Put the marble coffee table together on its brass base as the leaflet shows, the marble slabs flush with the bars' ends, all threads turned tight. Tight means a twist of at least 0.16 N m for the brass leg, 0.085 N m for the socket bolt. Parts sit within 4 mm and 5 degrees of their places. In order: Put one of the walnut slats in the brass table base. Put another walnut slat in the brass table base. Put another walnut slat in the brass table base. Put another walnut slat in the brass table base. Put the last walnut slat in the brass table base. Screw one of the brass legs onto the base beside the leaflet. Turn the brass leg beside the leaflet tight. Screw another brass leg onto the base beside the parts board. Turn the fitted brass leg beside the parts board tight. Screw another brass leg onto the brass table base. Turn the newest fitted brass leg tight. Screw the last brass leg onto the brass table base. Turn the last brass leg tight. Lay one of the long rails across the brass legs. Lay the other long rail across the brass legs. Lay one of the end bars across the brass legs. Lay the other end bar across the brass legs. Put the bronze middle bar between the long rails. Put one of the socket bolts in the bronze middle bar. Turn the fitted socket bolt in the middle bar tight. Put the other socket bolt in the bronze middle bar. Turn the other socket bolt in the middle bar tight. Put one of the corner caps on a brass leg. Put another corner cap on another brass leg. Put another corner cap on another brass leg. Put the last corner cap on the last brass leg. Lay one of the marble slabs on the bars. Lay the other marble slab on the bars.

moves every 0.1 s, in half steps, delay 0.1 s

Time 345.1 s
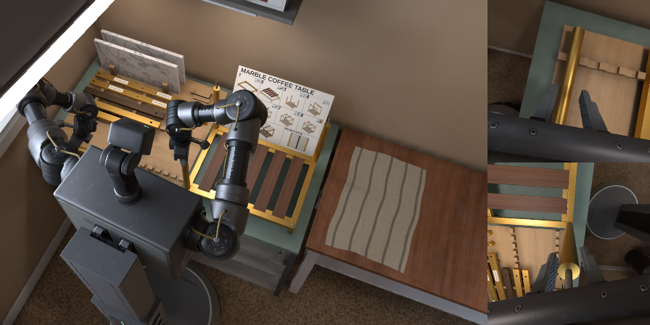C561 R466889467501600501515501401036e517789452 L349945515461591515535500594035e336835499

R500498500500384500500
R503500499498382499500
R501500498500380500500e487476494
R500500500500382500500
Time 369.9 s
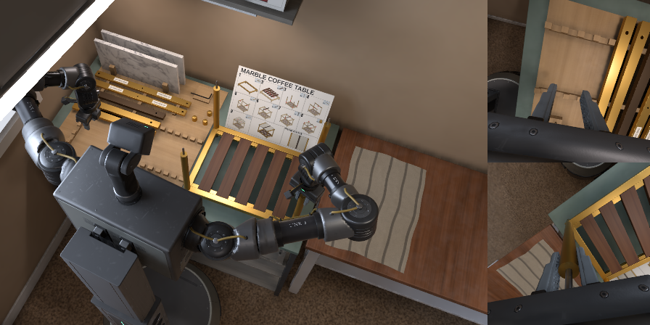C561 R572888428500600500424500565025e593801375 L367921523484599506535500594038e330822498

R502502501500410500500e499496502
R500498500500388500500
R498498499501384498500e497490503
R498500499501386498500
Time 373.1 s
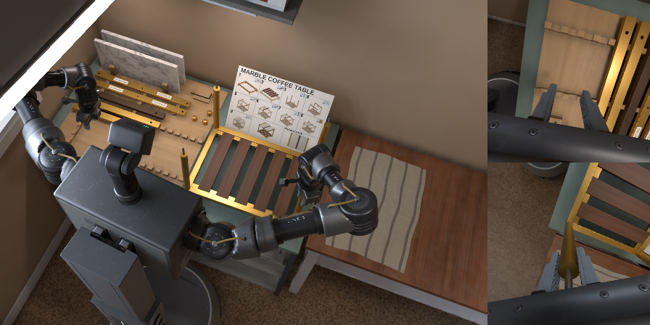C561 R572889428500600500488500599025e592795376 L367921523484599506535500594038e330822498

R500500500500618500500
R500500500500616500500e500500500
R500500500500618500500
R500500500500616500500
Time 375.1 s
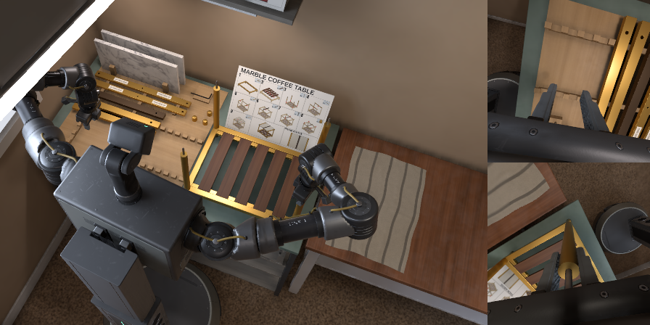C561 R572889428500600500433500426025e593799376 L367921523484599506535500594038e330822498

R501500498500616500500e500502500
R500500500501618498500
R500500500501618498500
R501500498500618500500e500502500
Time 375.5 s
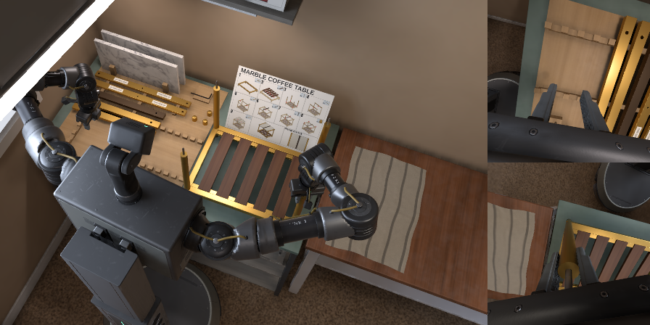C561 R572889428500600500400500498025e593800376 L367921523484599506535500594038e330822498

R501500498500610500500
R500500500501570498500
hold
R500500500500506500500
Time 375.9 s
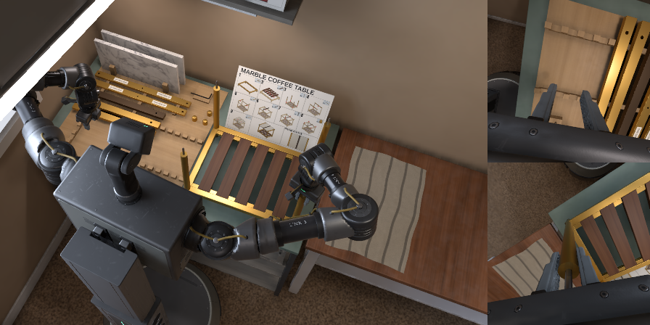C561 R572889428500600500423500564025e593801375 L367921523484599506535500594038e330822498

hold
hold
R500500500500496500511
R501500498500484500500
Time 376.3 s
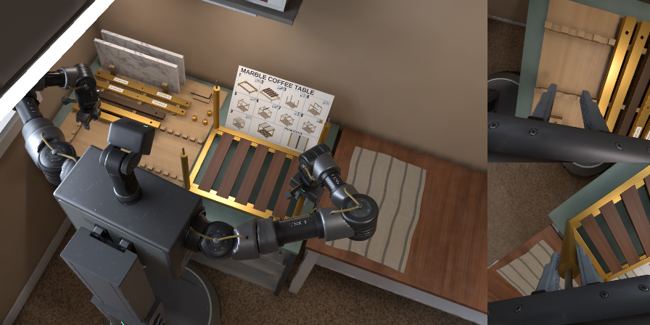C561 R572889428500600500425500566025e593801375 L367921523484599506535500594038e330822498

R501500498500448500500
R500500500501410498500e500496500
R500500500500390500500
R500500500500386500500e497492503
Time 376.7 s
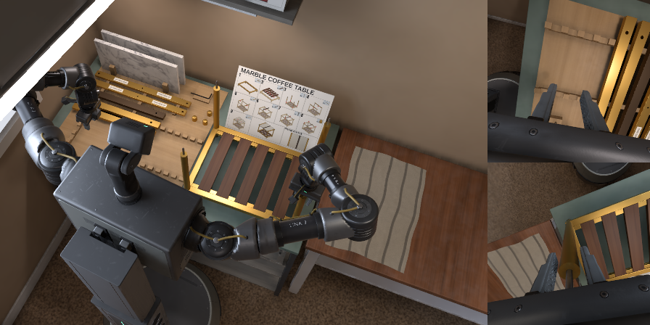C561 R572889428500600500407500537036e593801375 L367921523484599506535500594038e330822498

R500500500500386500500
R500498500500386500500
R500500500500384500500
R500500500500384500500e500494500
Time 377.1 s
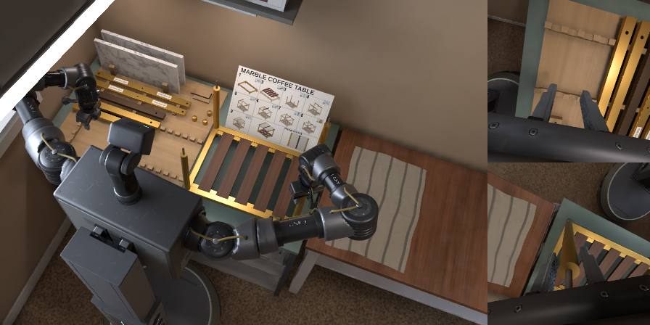C561 R572889428500600500409500459036e593800375 L367921523484599506535500594038e330822498

R500500500501384498500
R500500500501384498500
R498500499500384500500e497494501
R500500500500386500500
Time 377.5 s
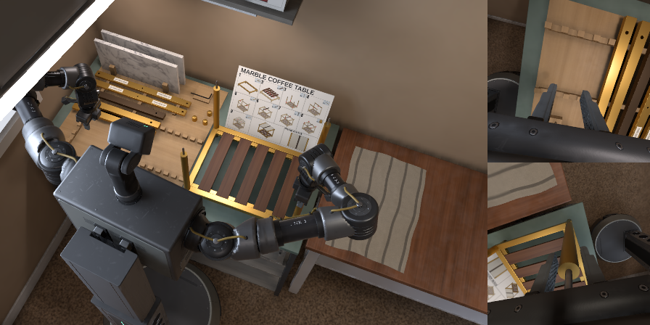C561 R572889428501600501476501403036e593799375 L367921523484599506535500594038e330822498

R500498500500384500500
R501500498500384500500e497494503
R501500498500384500500
R500500500500384500500
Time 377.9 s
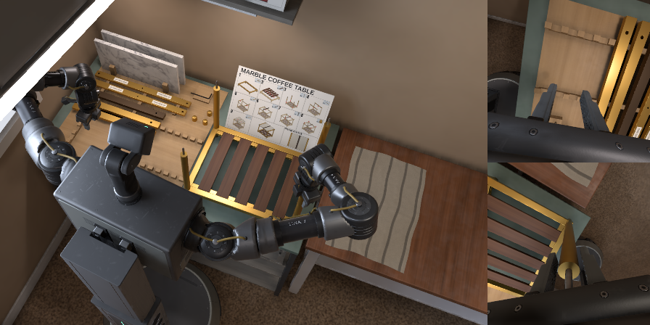C561 R572889428500600500554500416036e593798376 L367921523484599506535500594038e330822498

R500498500500386500500
R500500500500384500500e500494500
R500500500500384500500
R500500500500386500500
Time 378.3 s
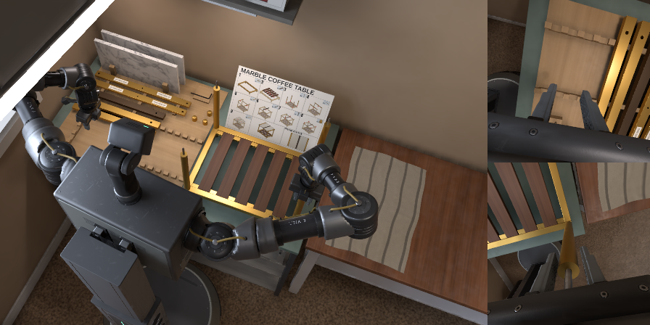C561 R572889428500600500596500472036e593797376 L367921523484599506535500594038e330822498

R500500500500386500500e497490503
R500500500500386500500
R500500500500384500500
R498500499500384500500
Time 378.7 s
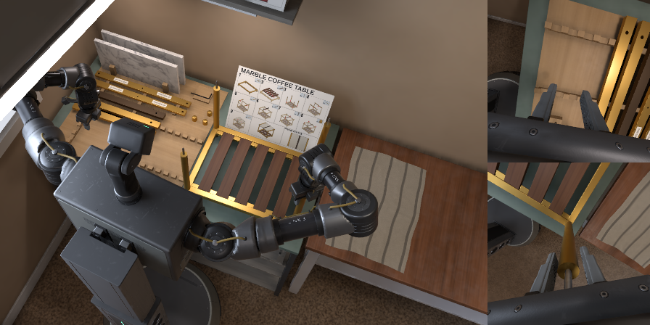C561 R572889428500600500587500550036e592796376 L367921523484599506535500594038e330822498

R500500500500384500500e497490503
R501500498500384500500
R500498500500386500500
R500498500500390500481
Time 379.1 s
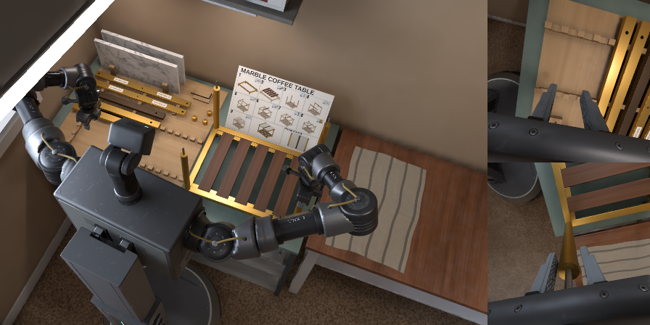C561 R572889428500600500514500599036e592794377 L367921523484599506535500594038e330822498

R500500500500426500500
R501500498500470500500
R500500500500534500500
R500500500500586500500e499498502
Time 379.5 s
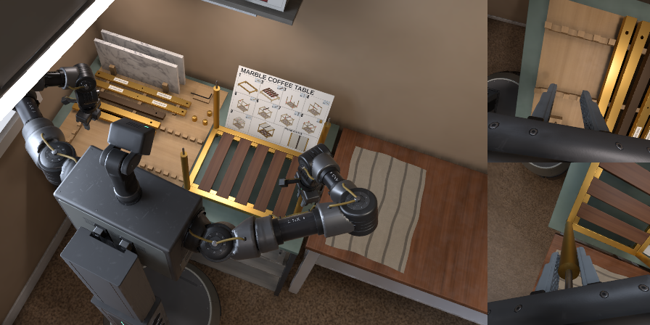C561 R572889428500600500472500596025e592795377 L367921523484599506535500594038e330822498

R500500500500612500500
R500500500500616500500
R500500500500618500500
R501500498500618500500e501502498
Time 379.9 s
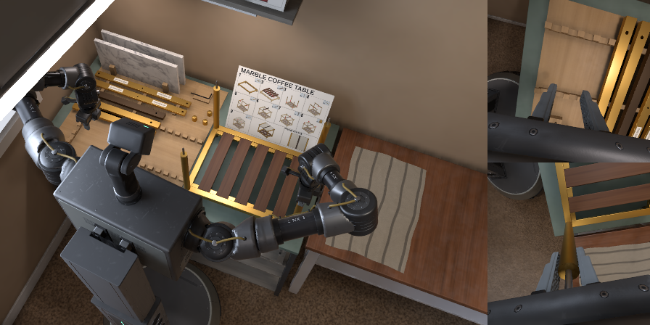C561 R572889428500600500538500593025e592795377 L367921523484599506535500594038e330822498

R501500498500618500500
R500500500500616500500
R500500500502618501500
R500500500502616501500e501504496
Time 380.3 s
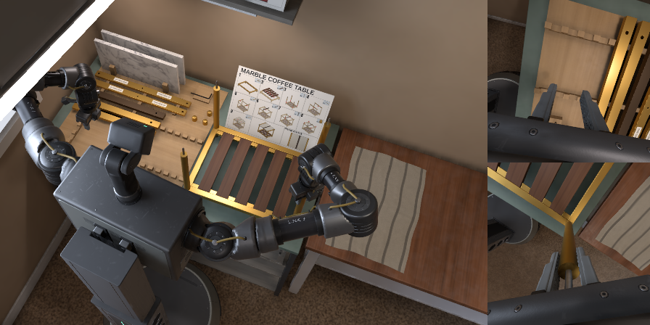C561 R572889428500600500597500525025e592797376 L367921523484599506535500594038e330822498

R500500500502616501500
R500500500500618500500
R500500500500616500500e504504495
R500500500502616501500
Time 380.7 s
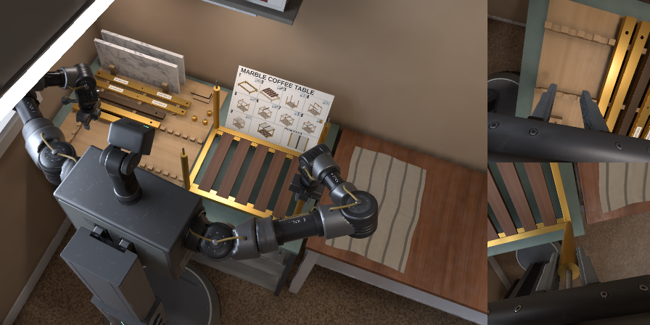C561 R572889428500600500585500447025e593798376 L367921523484599506535500594038e330822498

R500500500500618500500
R500500500500618500500e501502498
R500500500501616498500
R500500500501616498500
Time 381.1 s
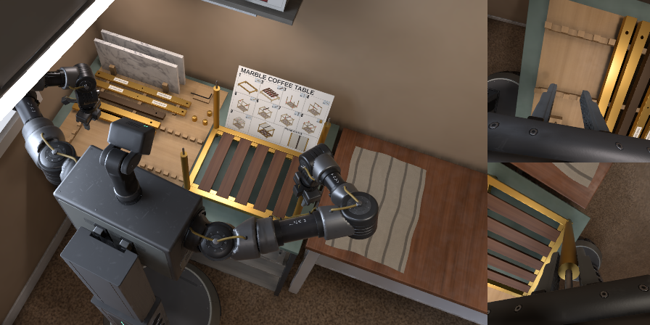C561 R572889428500600500518500402025e593798376 L367921523484599506535500594038e330822498

R500500500501616498500e503504497
R500500500501618498500
R500500500501616498500e499498502
R500500500500618500500
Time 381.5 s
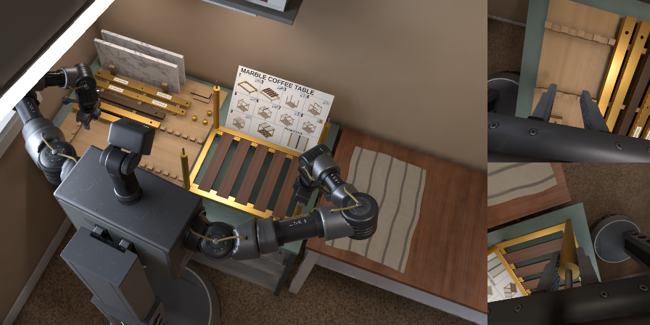C561 R572889428500600500450500413025e593799376 L367920523484599506535500594038e330822498

R500500500501618498500
R500500500501618498500
R500500500500618500500e499500502
R500500500500618500500
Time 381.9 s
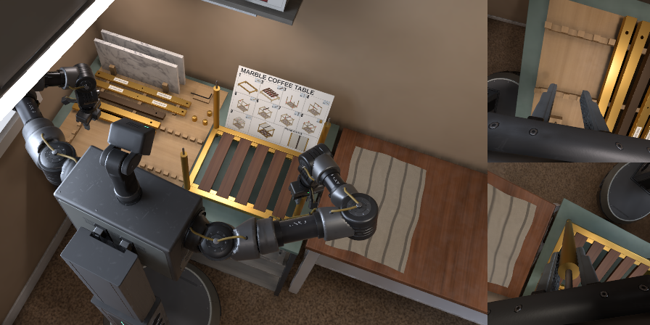C561 R572890428500600500402500478025e593800376 L367921523484599506535500594038e330822498

R500500500501616498500
R500500500500610500500
R500500500500572500500
hold
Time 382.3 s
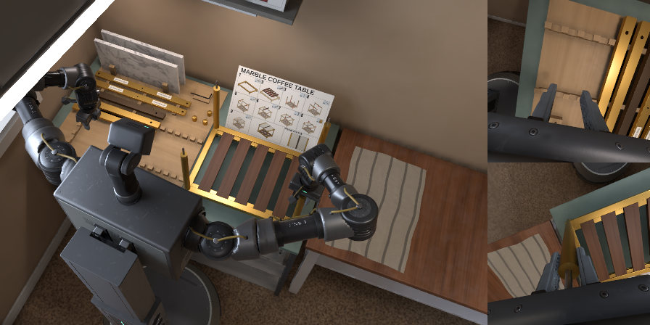C561 R572890428500600500421500561025e593802375 L367921523484599506535500594038e330822498

hold
hold
R500500500500496500511
R500500500500486500500
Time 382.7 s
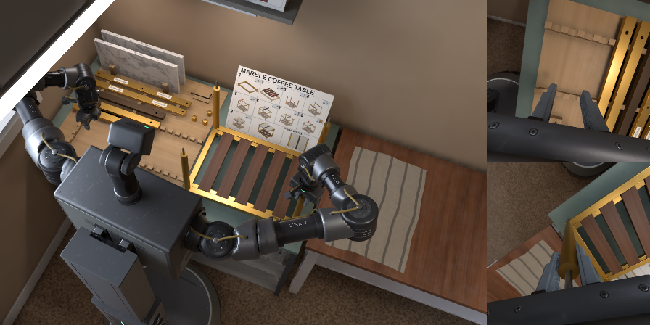C561 R572890428500600500424500565025e593802375 L367921523484599506535500594038e330822498

R500500500500448500500e500494500
R500500500500410500500
R500500500501388498500e500492500
R501500498501382498500
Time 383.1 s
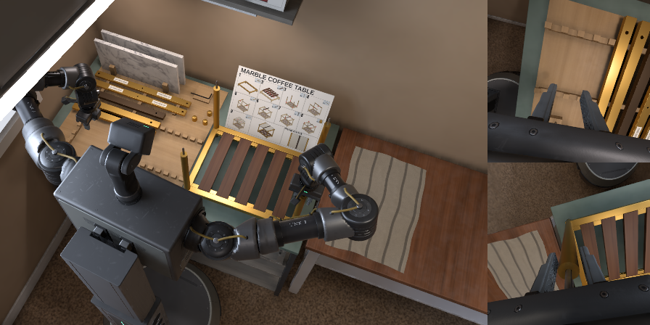C561 R572890428500600500404500528036e593801375 L367921523484599506535500594038e330822498

R500500500500382500500
R500500500498382499500e500492500
R500500500498384499500
R500498500500382500500
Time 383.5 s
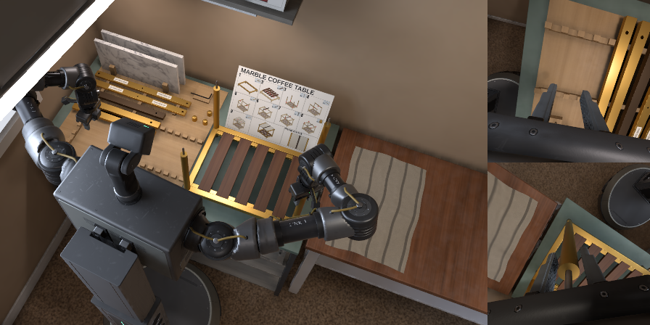C561 R572890428501600500420501440036e593800376 L367921523484599506535500594038e330822498

R500500500500382500500e498492499
R501500498500382500500
R500500500500384500500
R500500500500384500500
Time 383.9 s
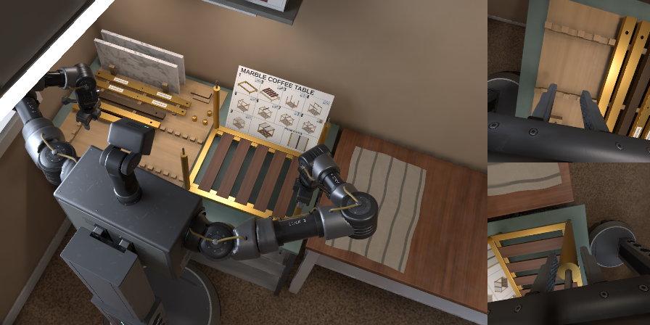C561 R572890428500600500490500401036e593799376 L367921523484599506535500594038e330822498

R500500500500384500500e501496498
R500500500500384500500
R500498500500382500500
R500500500500382500500e497490503
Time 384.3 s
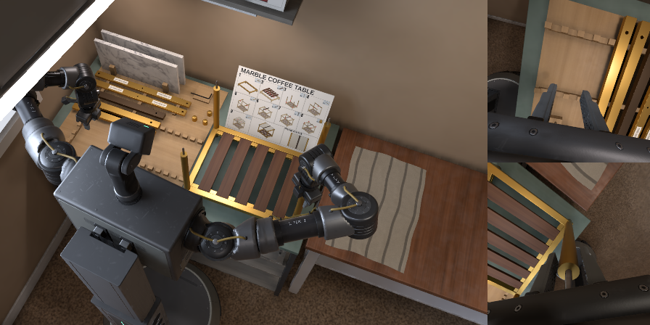C561 R572890428500600500566500425036e593798376 L367921523484599506535500594038e330822498

R500500500500384500500
R500500500500382500500
R498500499500382500500
R501500498500382500500e497492501
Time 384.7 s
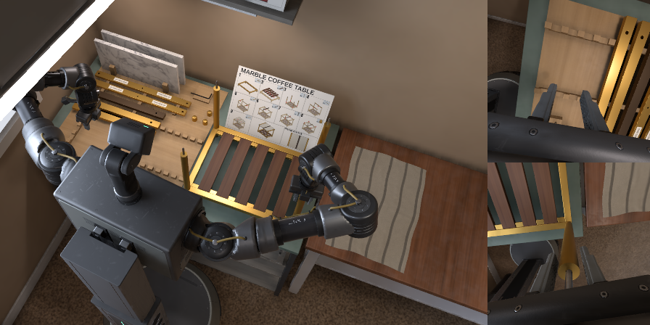C561 R572890428500600500600500497036e592797376 L367921523484599506535500594038e330822498

R501500498500382500500
R500498500500390500476
R500498500500424500500
R500500500500472500500
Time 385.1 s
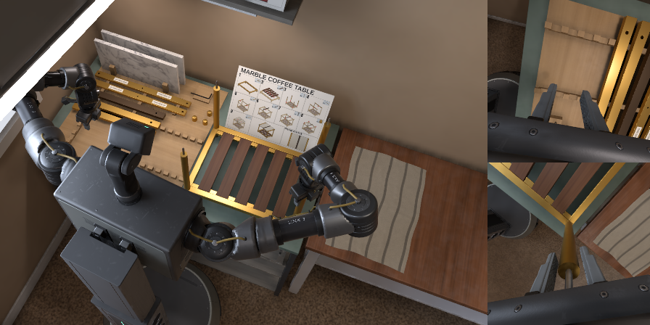C561 R572890428500600500577500563030e592796376 L367921523484599506535500594038e330822498

R500500500500532500500
R500500500500580500500e500498500
R500500500502604501500
R500500500500608500500
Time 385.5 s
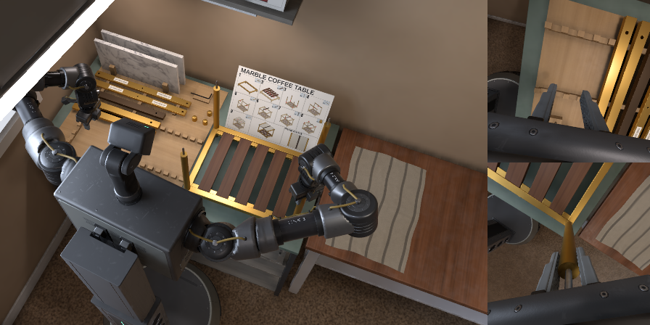C561 R572890428500600500594500535025e592796376 L367921523484599506535500594038e330822498

R500500500500608500500
R500500500500610500500e503504497
R500500500500610500500
R500500500500610500500
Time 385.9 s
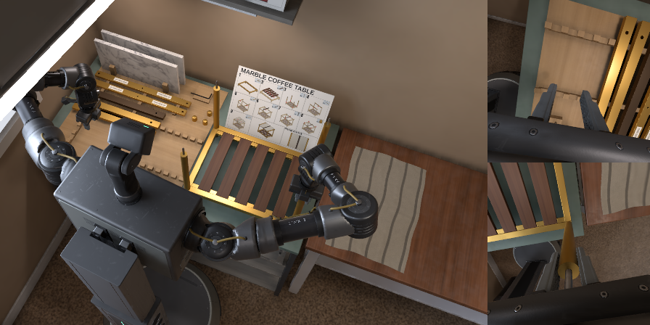C561 R572890428500600500592500461025e593797376 L367920523484599506535500594038e330822498

R500500500500610500500e501504498
R500500500500608500500
R500502500501608498500
R500502500501610498500e503504499
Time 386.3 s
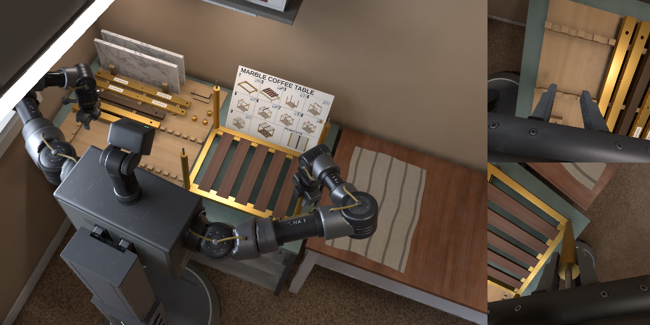C561 R572890428500600500540500408025e593798376 L367921523484599506535500594038e330822498

R500502500500610500500
R500502500500608500500e499498502
R501502498501610498500
R501502498500610500500
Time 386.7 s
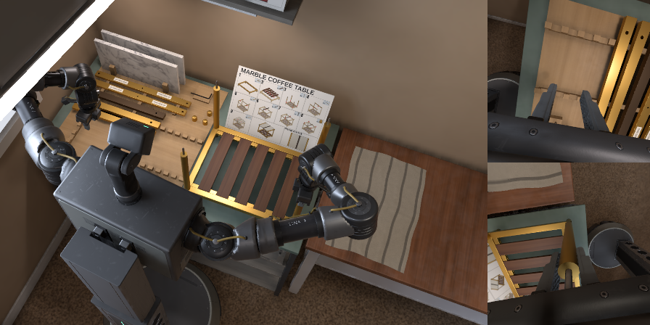C561 R572890428500600500465500406025e593799376 L367921523484599506535500594038e330822498

R500502500500612500500
R501500498502612501500e502506494
R501500498500610500500
R501500498500612500500
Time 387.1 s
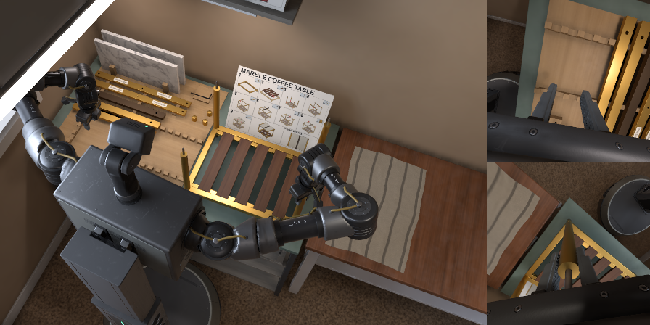C561 R572890428500600500410500456026e593800376 L367921523484599506535500594038e330822498

R500502500501612498500e499500502
R500502500501612498500
R500500500500612500500
R500500500500604500500
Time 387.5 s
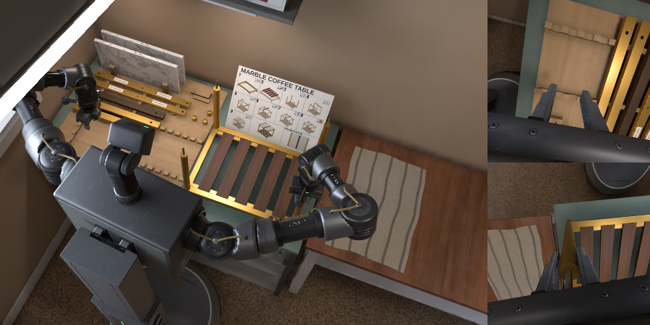C561 R572890428500600499405500531025e593800376 L367921523484599506535500594038e330822498

R502500501501568498500
R502500501501528498500
hold
R500500500501504498500
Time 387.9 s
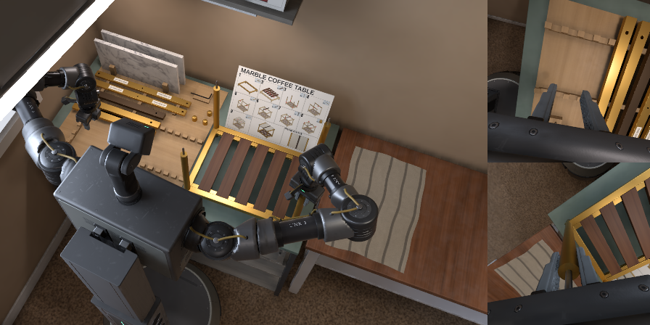C561 R572890428500600500424500564026e593802375 L367921523484599506535500594038e330822498

hold
hold
R500500500500502500520
hold
hold
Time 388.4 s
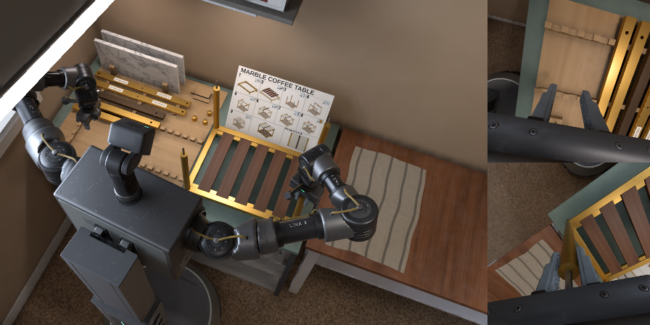C561 R572890428500600500424500565029e593802375 L367921523484599506535500594038e330822498

hold
hold
hold
R500490500500494500500
R500472500500484500500e497476497
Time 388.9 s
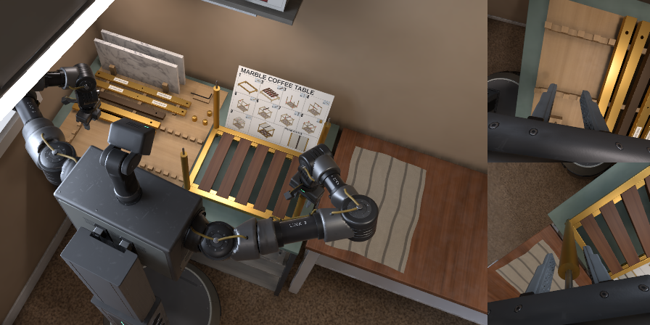C561 R572890428500600500424500565045e593802375 L367921523484599506535500594038e330822498

R500458500500464500500e493458496
R500456500500438500500e490454497
R500460500500420500500
R500460500500414500500
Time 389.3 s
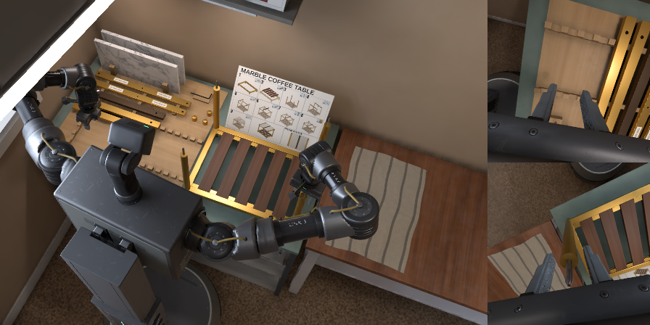C561 R572882428500600500408500539045e592794374 L367921523484599506535500594038e330822498

R500460500500412500500e493472496
R501462498498412499500e488458498
R501462498498412499500e489458496
R500462500501414498500e489468495
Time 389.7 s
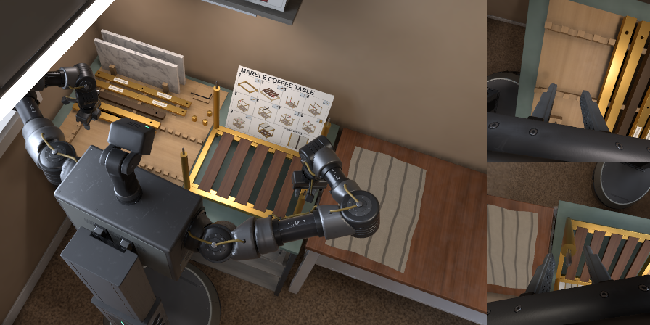C561 R572875428500600500401500485045e591789373 L367920523484599506535500594038e330822498

R499464502500422500500e494478494
R500472500500434500500
R503482499500456500500
R501492498500480500500
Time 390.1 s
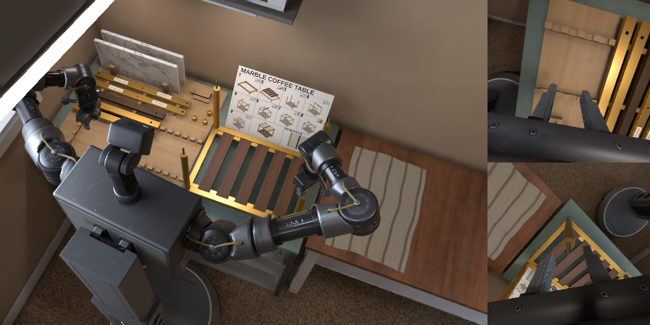C561 R572868428500600500426501433045e589784371 L367921523484599506535500594038e330822498

R500498500
hold
hold
R500498500
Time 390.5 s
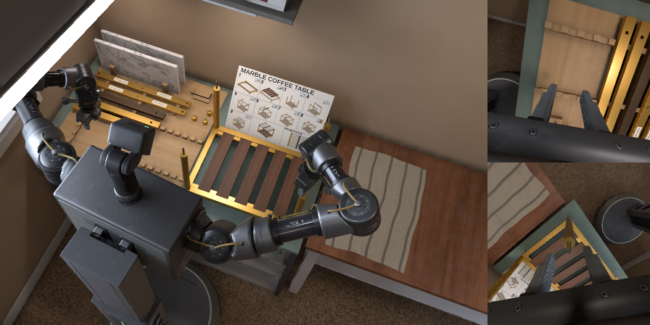C561 R572867428500600500429500429045e589784372 L367921523484599506535500594038e330822498

R500492500e499490502 L500492500e502492501
R500484500e499482502 L500484500e502484501
R500482500e499480502 L500482500e502482501
L501490498
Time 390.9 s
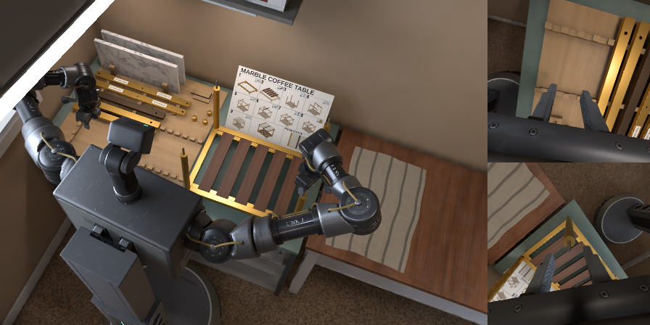C561 R572865428500600500429500429045e589781372 L367918523484599506535500594038e330819498

L500496500
R500500500
hold
hold
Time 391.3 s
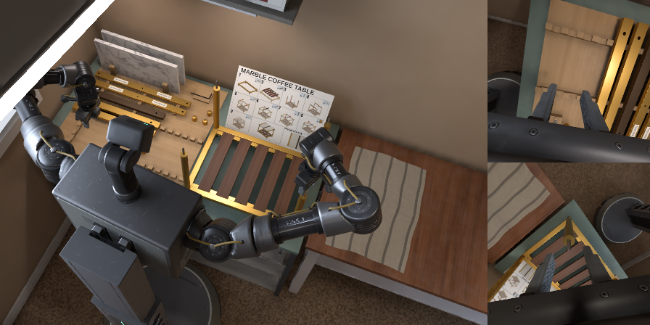C561 R572864428500600500429500429045e589781372 L367918523484599506535500594038e330819498

hold
L491500482
L483500466
L473500446
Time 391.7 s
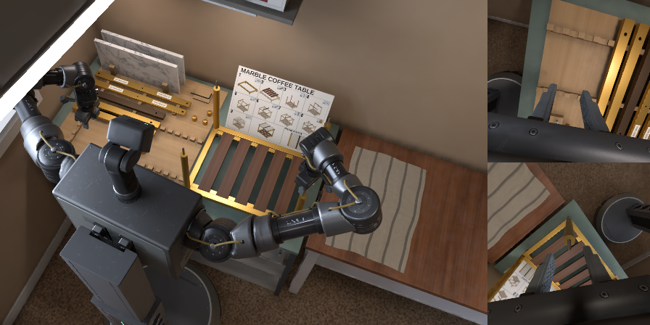C561 R572864428500600500429500429045e589781372 L366918521484599506535500594038e330819498

L468500434
L471500439
L479500454
L489500474
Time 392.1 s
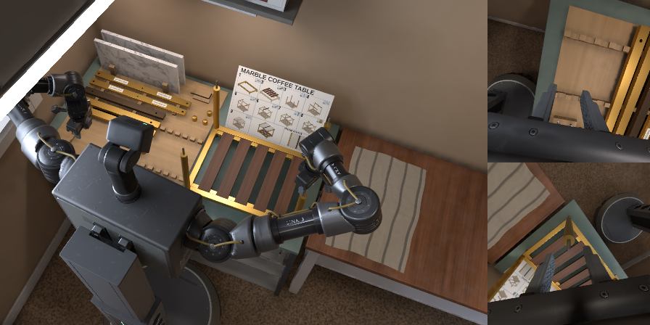C561 R572864428500600500429501429045e589781372 L360918509484599506535499594038e321819490

hold
L500500500
hold
hold
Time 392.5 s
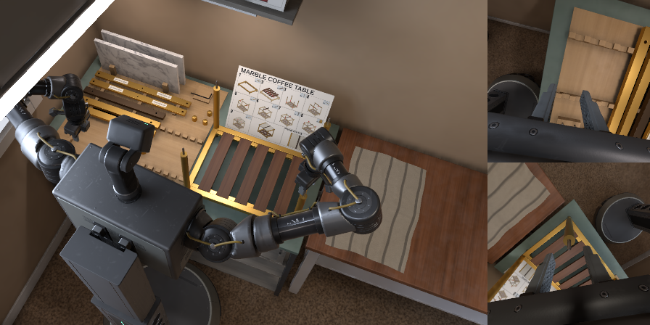C561 R572864428500600500429500429045e589781372 L359918508484599506535500594038e320820490

B500500497
B500500490
B500500478
R503500497 B500500466
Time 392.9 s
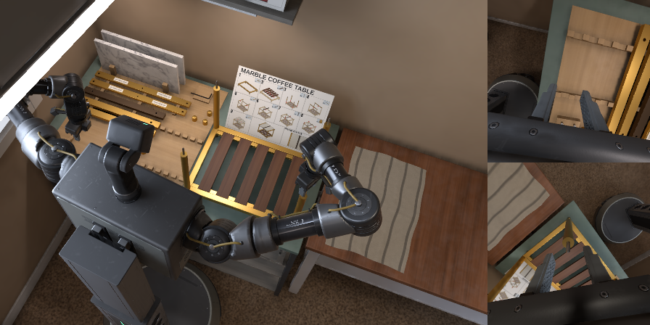C561 R573864425501600500427500431045e589780367 L363918510484599507537500593038e323819493

L504498499 B500500455
L504498499 B500500446
B500500437
R499500497 L502500501 B500500430
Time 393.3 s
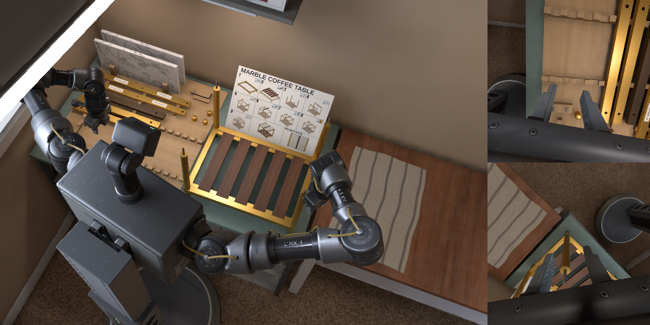C561 R579864406500600500419500441045e587781351 L381918518485599509549500587038e336820504

R499500497 B500500424
B500500422
B500500417
L501498498 B500500417
